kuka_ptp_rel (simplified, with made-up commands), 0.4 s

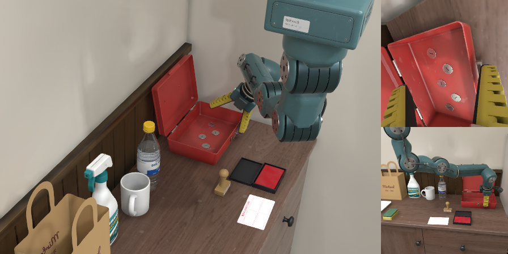R joints -31 10 52 23 26 -70 27, 432 305 866, 1 49 -87, -3 -87 -49, 92. Torso joints 394. Base. Camera -1184 -191 1995, 77 29 -57, 39 -92 5

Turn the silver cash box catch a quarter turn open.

PTP_REL {A1 0.53, A2 -5.85, A3 6.97, A4 3.98, A5 3.35, A6 -2.54, A7 1.01}
GRIP(83.0)
